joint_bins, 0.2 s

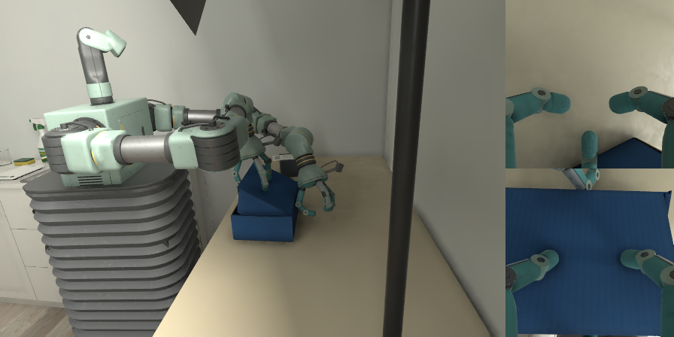R joints 89 13 -82 106 124 -124 -99, 467 3 918, 19 -2 -98, -58 -81 -9, 80, tips 0 -47 147, 41 23 147, -43 25 146. L joints 85 15 -98 66 -96 54 -39, 657 -31 824, 25 -50 -83, 25 -79 56, 45, tips 0 31 132, 27 -15 132, -26 -15 132. Torso joints 288. Base. Camera 550 -901 1273, -10 94 -32, 99 8 -9

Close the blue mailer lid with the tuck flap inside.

125 127 122 146 113 124 147 115 128 128 128 128 128 128 128 128 128 128 128 128 128 128 128 128 84 128 128 128 128 128 128 127 128 129 128 128 128 128
